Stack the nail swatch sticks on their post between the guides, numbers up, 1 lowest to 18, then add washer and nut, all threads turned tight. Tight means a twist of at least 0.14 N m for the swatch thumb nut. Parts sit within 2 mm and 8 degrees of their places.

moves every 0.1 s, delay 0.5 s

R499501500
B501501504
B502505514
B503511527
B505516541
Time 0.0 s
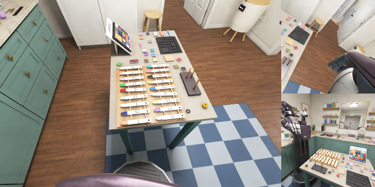C554 R588536323500600500518500598081t513490603i518589604m503590605r489590602l476588586e596496234 E510555

B506521553
B507525562
B508527569
B508529574
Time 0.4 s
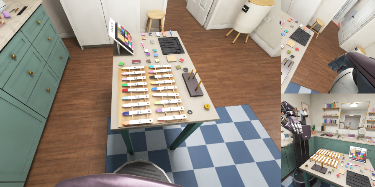C554 R588536323499600500518500598081t513490603i518589604m503590605r489590602l476588586e596496233 E510555

B508529576
B508529574
B508528571
B507525564
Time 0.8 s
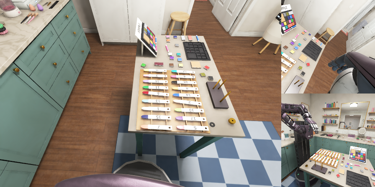C554 R588536323500600500518500598081t513490603i518589604m503590605r489590602l476588586e597496231 E510555

B507521556
B506517545
B504513533
B502508518
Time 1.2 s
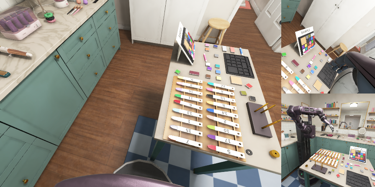C554 R588536323500600500518500598081t513490603i518589604m503590605r489590602l476588586e597496230 E510555

hold
hold
hold
hold
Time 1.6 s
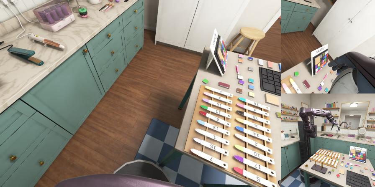C554 R589536323500600500518500598081t513490603i518589604m503590605r489590602l476588586e597496232 E510555

hold
hold
hold
hold
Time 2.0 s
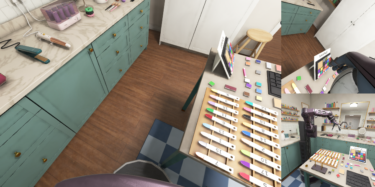C554 R589536323500600500518500598081t513490603i518589604m503590605r489590602l476588586e596496233 E510555

hold
R499500499
R498496499e499495500
R498490499e499489500
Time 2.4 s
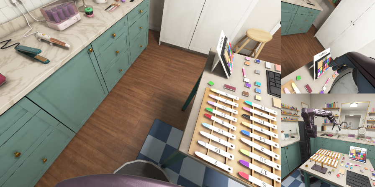C554 R589536323500600500518500598081t513490603i518589604m503590605r489590602l476588586e596496233 E510555

R498484499e499482500
R499479499e499478500
R499475499e499476500
R498473499e498475500
R498476499e499476500
R498477499e499476500
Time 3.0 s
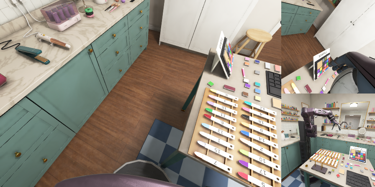C554 R589536323500600500518500598081t513490603i518589604m503590605r489590602l476588586e596496233 E510555

R499478499e499476500
R499478499e499477500
R499478499e499477500
R498478499e499477500
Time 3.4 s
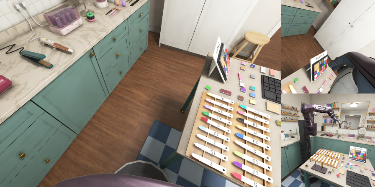C554 R589535323500600500518500598081t513490603i518589604m503590605r489590602l476588586e596496233 E510555

R498481499e499478500
R498481499e499479500
R499481499e499479500
R499480499e499479500
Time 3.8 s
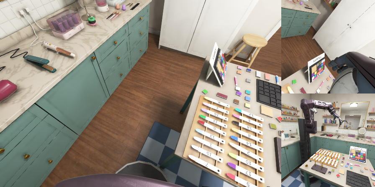C554 R589535323500600500518500598081t513490603i518589604m503590605r489590602l476588586e596495233 E510555

R498481499e499479500
R498481499e500479500
R498480499e500478500
R499481499e500478500
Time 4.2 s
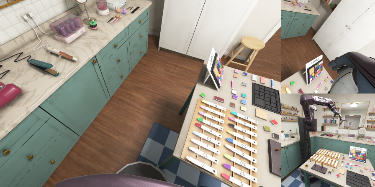C554 R589535323500600500518500598081t513490603i518589604m503590605r489590602l476588586e596495233 E510555

R498485499e500478500
R498492499e500485500
hold
hold
